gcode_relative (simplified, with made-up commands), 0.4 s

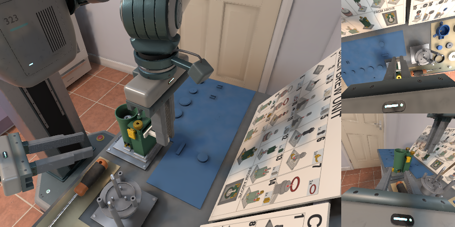R 435 -191 99, 39 86 -34, 91 -42 0, 46. L 621 -114 154, 1 0 -100, -4 -100 0, 14. Camera 808 -386 538, -38 61 -70, 87 49 -4

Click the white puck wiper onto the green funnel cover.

T1 G91 G1 X-0.2 Y0.3 Z0.1
T2 G91 G1 X-68.9 Y27.1 Z19.1 A-0.1 B0.8 C1.0 S0.2
